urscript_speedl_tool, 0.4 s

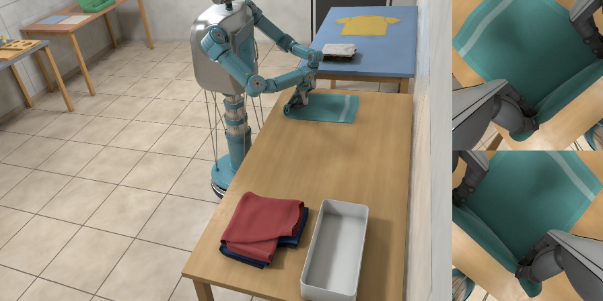R 219 1120 1910, -71 64 30, 59 77 -25, 2, tips 16 29 126, 21 46 124, 3 47 124. L 293 1122 2079, -71 64 29, -60 -77 24, 3, tips 12 -27 126, 21 -44 123, 4 -47 125. Base. Camera 1971, -8 58 81, 99 13 0

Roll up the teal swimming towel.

speedl(in_tool([-0.001, 0.065, -0.013, -0.15, 0.01, 0.00]), a=5) # right
rq_move(255) # right
set_thumb([0.000, 0.000, 0.000]) # right
set_index([0.000, 0.000, 0.000]) # right
set_middle([0.000, 0.000, 0.000]) # right
speedl(in_tool([0.000, -0.066, -0.012, 0.13, -0.01, 0.00]), a=5) # left
rq_move(254) # left
set_thumb([0.000, 0.000, 0.000]) # left
set_index([0.000, 0.000, 0.000]) # left
set_middle([0.000, 0.000, 0.000]) # left
set_base([0.000, 0.000, 0.000])
